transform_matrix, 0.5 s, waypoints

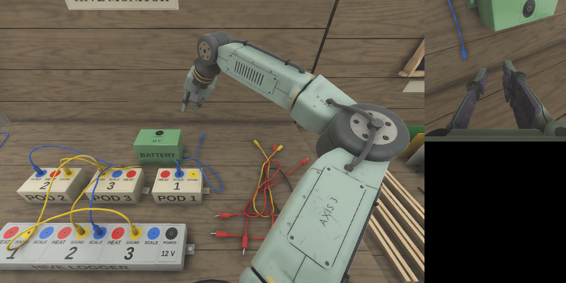R 832 77 168, 36 34 -87, 12 90 41, 26. Base. Head 0 40. Camera 241 0 501, 77 0 -64, 0 -100 0
matrix: -0.925 0.121 0.360 0.832 0.252 0.905 0.343 0.077 -0.284 0.408 -0.867 0.168; gripper: 0.026
base: 0.000 0.000 0.000
head: 0.000 0.700

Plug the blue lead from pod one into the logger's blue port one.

matrix: -0.958 0.232 0.168 0.850 0.229 0.973 -0.037 0.044 -0.172 0.003 -0.985 0.062
